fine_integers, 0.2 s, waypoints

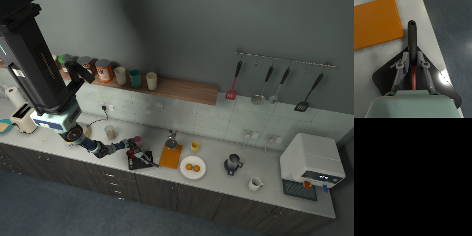R 274 -328 918, -16 -69 -71, -97 23 0, 19. Base. Camera -614 -745 2596, 65 13 -75, 22 -97 3
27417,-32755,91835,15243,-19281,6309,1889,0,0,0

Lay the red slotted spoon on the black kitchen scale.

27727,-32820,90335,15300,-19338,6266,10,-5,11,0
